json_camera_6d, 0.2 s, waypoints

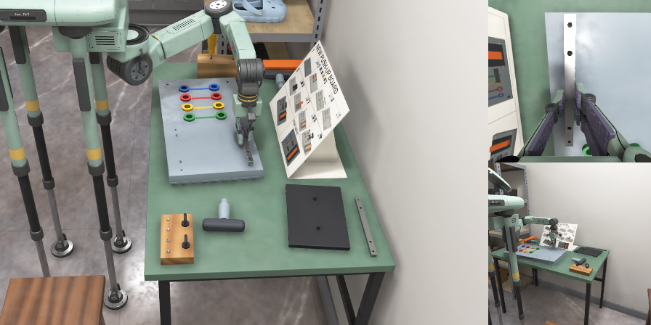R 2 -85 1850, -6 76 65, -98 6 -17, 15. Base. Camera 1197, 6 -76 -64
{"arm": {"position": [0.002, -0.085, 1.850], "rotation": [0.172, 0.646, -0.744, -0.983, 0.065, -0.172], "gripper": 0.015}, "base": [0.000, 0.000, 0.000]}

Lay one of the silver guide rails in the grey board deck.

{"arm": {"position": [0.001, -0.078, 1.856], "rotation": [0.164, 0.645, -0.747, -0.985, 0.061, -0.163], "gripper": 0.007}, "base": [-0.001, 0.000, 0.000]}
